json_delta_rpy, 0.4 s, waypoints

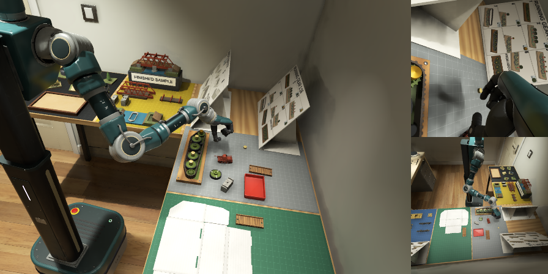R 288 -656 65, -18 -36 -92, 84 -53 5, 14, tips 17 26 107, 17 67 107, 6 43 74, -10 41 66, -22 39 59. Base. Camera -644 -726 826, 76 12 -63, 23 -97 9

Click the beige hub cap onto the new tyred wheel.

{"arm": {"position": {"x": 45.0, "y": -97.8, "z": -9.6}, "rotation": {"roll": 1.3, "pitch": -1.3, "yaw": 6.7}, "grip": 0.14, "thumb": {"thumb_x": -0.3, "thumb_y": -0.3, "thumb_z": 0.1}, "index": {"index_x": -0.3, "index_y": 0.6, "index_z": 0.0}, "middle": {"middle_x": 0.0, "middle_y": -0.2, "middle_z": 0.4}, "ring": {"ring_x": 0.0, "ring_y": 0.1, "ring_z": -0.5}, "little": {"little_x": 0.3, "little_y": 0.8, "little_z": -0.3}}}
